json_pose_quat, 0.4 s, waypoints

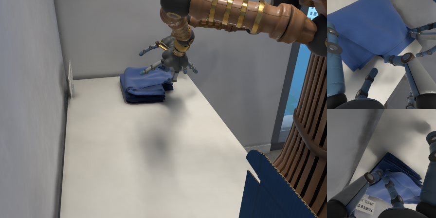R 635 -525 83, 38 13 -91, -16 98 7, 1, tips 0 -6 181, 140 0 160, 0 14 181, -140 0 161. L 583 -300 124, 28 -47 -84, 29 -79 54, 39, tips 0 29 179, 144 0 160, 0 -29 179, -146 0 157. Base. Camera 482 1159 740, 7 -87 -49, -100 -9 1
{"right": {"position": [0.635, -0.525, 0.083], "rotation": [0.200, -0.070, 0.976, 0.052], "gripper": 0.001, "thumb": [0.000, -0.006, 0.181], "index": [0.140, 0.000, 0.160], "middle": [0.000, 0.014, 0.181], "ring": [-0.140, 0.000, 0.161]}, "left": {"position": [0.583, -0.300, 0.124], "rotation": [0.269, 0.942, 0.179, 0.095], "gripper": 0.039, "thumb": [0.000, 0.029, 0.179], "index": [0.144, 0.000, 0.160], "middle": [0.000, -0.029, 0.179], "ring": [-0.146, 0.000, 0.157]}, "base": [0.000, 0.000, 0.000]}

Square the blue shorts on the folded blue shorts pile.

{"right": {"position": [0.635, -0.525, 0.082], "gripper": 0.014, "thumb": [0.000, -0.015, 0.183], "index": [0.141, 0.000, 0.161], "middle": [0.000, 0.021, 0.182], "ring": [-0.139, 0.000, 0.161]}, "left": {"position": [0.582, -0.300, 0.124], "index": [0.147, 0.000, 0.157]}}
